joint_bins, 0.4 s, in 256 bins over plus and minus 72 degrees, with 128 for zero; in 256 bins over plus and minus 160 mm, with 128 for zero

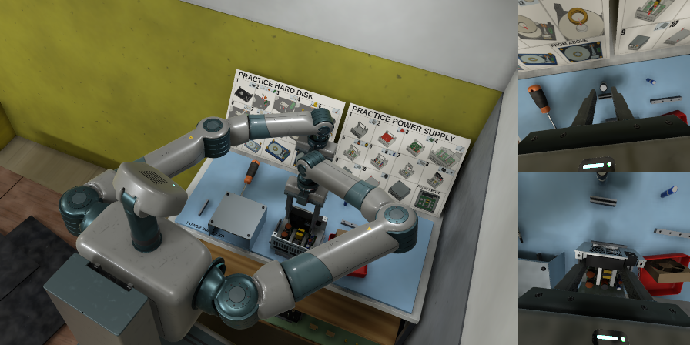R joints 101 39 -110 111 97 -77 62, 543 -191 84, -8 -1 -100, 13 -99 0, 77. L joints 89 -14 -88 39 87 -90 60, 717 -139 105, 0 0 -100, 14 -99 0, 36. Torso joints 659. Base. Camera -365 -507 1496, 55 29 -78, 51 -86 4

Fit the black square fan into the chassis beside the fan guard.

128 128 128 128 128 128 128 137 128 128 128 128 128 128 128 71 128 128 128 128
